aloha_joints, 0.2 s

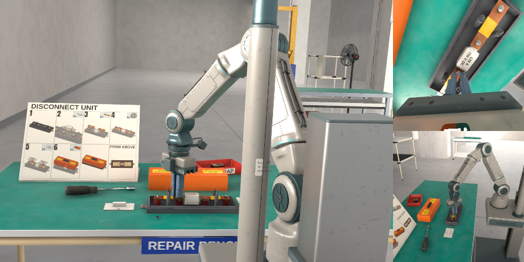R joints -14 25 25 113 -14 44 -78, 432 257 900, -1 1 -100, -82 -58 0, 9. Torso joints 469. Base. Camera -860 358 1339, 98 -12 -18, -11 -99 4
[-0.245, 0.443, 0.431, 1.981, -0.243, 0.769, -1.369, 0.08, 0.469, 0.000, 0.000, 0.000]

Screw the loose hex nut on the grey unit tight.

[-0.346, 0.438, 0.304, 1.965, -0.176, 0.770, -0.918, 0.00, 0.469, 0.000, 0.000, 0.000]
